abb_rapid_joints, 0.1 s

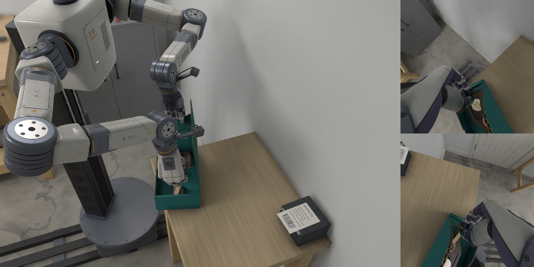R joints 98 67 -119 118 70 -68 140, 470 -297 186, 9 51 -85, 19 -85 -49, 2, tips 15 35 124, 21 51 125, 5 53 125, -12 51 122, -28 50 109. L joints 76 9 -94 108 -111 99 29, 414 -48 187, 31 -42 -85, 20 -85 49, 2, tips 14 -35 124, 21 -52 125, 4 -53 125, -12 -51 121, -28 -51 109. Torso joints 861. Base. Camera 638 -912 989, -13 70 -70, 98 18 0
T_ROB_R: MoveAbsJ [98.5,67.4,-119.1,118.2,69.6,-68.0,139.7], vmax, fine, tool0;
T_ROB_R: g_MoveTo 2.5;
T_ROB_R: Set_thumb [15.0,34.6,123.6];
T_ROB_R: Set_index [21.4,51.2,124.8];
T_ROB_R: Set_middle [4.7,53.1,124.9];
T_ROB_R: Set_ring [-12.0,50.9,121.7];
T_ROB_R: Set_little [-28.1,49.6,109.4];
T_ROB_L: MoveAbsJ [75.6,9.1,-94.1,108.3,-111.0,99.4,29.2], vmax, fine, tool0;
T_ROB_L: g_MoveTo 2.3;
T_ROB_L: Set_thumb [14.2,-35.0,124.0];
T_ROB_L: Set_index [20.6,-51.6,124.7];
T_ROB_L: Set_middle [3.8,-53.2,125.2];
T_ROB_L: Set_ring [-12.3,-51.1,120.6];
T_ROB_L: Set_little [-28.1,-50.7,109.3];
Set_torso [861.3];
Set_base [0.0,0.0,0.0];

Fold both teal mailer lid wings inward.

T_ROB_R: MoveAbsJ [95.5,69.6,-119.5,121.9,64.0,-66.0,150.1], vmax, fine, tool0;
T_ROB_R: g_MoveTo 0.0;
T_ROB_R: Set_thumb [17.8,50.8,118.5];
T_ROB_R: Set_index [20.7,45.5,122.6];
T_ROB_R: Set_middle [4.7,48.8,123.1];
T_ROB_R: Set_ring [-11.7,49.0,120.9];
T_ROB_R: Set_little [-28.0,49.5,109.4];
T_ROB_L: MoveAbsJ [73.2,6.3,-95.8,108.2,-114.4,100.1,39.1], vmax, fine, tool0;
T_ROB_L: g_MoveTo 0.0;
T_ROB_L: Set_thumb [16.8,-51.2,119.0];
T_ROB_L: Set_index [20.2,-45.7,122.5];
T_ROB_L: Set_middle [4.4,-47.8,121.9];
T_ROB_L: Set_little [-28.0,-50.7,109.4];
Set_base [0.1,0.0,0.0];
